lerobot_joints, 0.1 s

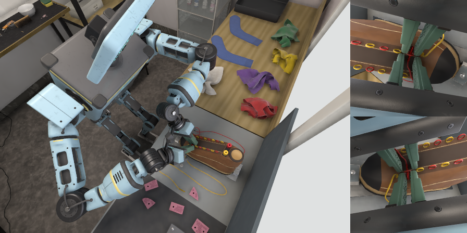R joints 92 46 -66 117 68 -43 -41, 535 -51 102, 39 75 -54, 81 1 59, 9. L joints 126 11 -95 107 55 -90 8, 532 -21 105, 58 1 -81, -81 0 -59, 17. Torso joints 307. Base. Camera 652 -301 876, -29 40 -87, 84 54 -4
{"right_j1.pos": 92.3, "right_j2.pos": 45.6, "right_j3.pos": -65.8, "right_j4.pos": 117.3, "right_j5.pos": 67.9, "right_j6.pos": -43.1, "right_j7.pos": -40.6, "right_grip.pos": 8, "left_j1.pos": 126.0, "left_j2.pos": 10.7, "left_j3.pos": -95.4, "left_j4.pos": 106.8, "left_j5.pos": 55.4, "left_j6.pos": -89.8, "left_j7.pos": 8.2, "left_grip.pos": 15, "t1.pos": 306.7, "forward.pos": 0.0, "left.pos": 0.0, "turn_left.pos": 0.0}

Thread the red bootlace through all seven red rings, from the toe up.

{"right_j1.pos": 92.2, "right_j2.pos": 45.5, "right_j3.pos": -65.9, "right_j4.pos": 117.1, "right_j5.pos": 67.5, "right_j6.pos": -43.2, "right_j7.pos": -40.3, "right_grip.pos": 0, "left_j1.pos": 126.0, "left_j2.pos": 10.7, "left_j3.pos": -95.4, "left_j4.pos": 106.7, "left_j5.pos": 55.4, "left_j6.pos": -89.7, "left_j7.pos": 8.2, "left_grip.pos": 15, "t1.pos": 306.6, "forward.pos": 0.0, "left.pos": 0.0, "turn_left.pos": 0.0}
